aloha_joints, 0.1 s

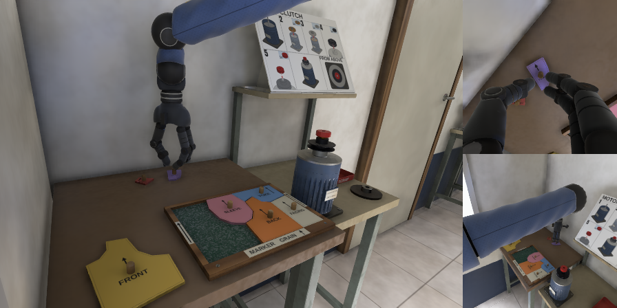R joints 97 19 -123 64 -65 18 -64, 967 -189 54, 0 -1 -100, -93 -37 0, 18, tips 0 -21 177, 15 20 179, -15 19 178. Torso joints 724. Camera 383 280 337, 57 -75 -32, -78 -62 6
[1.691, 0.330, -2.143, 1.125, -1.128, 0.312, -1.110, 0.12, 0.000, -0.021, 0.177, 0.015, 0.020, 0.179, -0.015, 0.019, 0.178, 0.724]

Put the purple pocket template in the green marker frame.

[1.677, 0.327, -2.144, 1.118, -1.119, 0.306, -1.110, 0.12, 0.000, -0.021, 0.177, 0.015, 0.020, 0.179, -0.015, 0.019, 0.178, 0.724]
